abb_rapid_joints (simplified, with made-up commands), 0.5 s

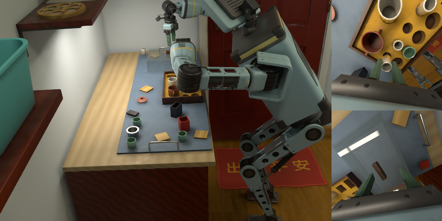R joints 140 50 -94 77 -81 101 38, 585 -376 154, 0 -1 -100, -18 -98 1, 72. L joints 132 27 -88 110 100 -93 23, 446 77 97, 0 1 -100, -87 -49 0, 27. Torso joints 318. Base. Camera 204 1681 931, 18 -84 -52, -98 -17 -7
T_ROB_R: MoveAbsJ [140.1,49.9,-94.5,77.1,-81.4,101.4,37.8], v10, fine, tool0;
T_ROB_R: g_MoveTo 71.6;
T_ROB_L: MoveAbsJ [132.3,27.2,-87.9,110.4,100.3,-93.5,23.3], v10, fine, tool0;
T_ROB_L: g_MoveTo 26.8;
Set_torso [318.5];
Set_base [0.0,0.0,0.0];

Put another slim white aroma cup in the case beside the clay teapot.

T_ROB_R: MoveAbsJ [140.2,49.9,-94.4,77.1,-81.4,101.4,37.8], v10, fine, tool0;
T_ROB_L: MoveAbsJ [131.3,27.1,-88.2,110.8,99.2,-92.7,23.7], v20, fine, tool0;
T_ROB_L: g_MoveTo 0.2;
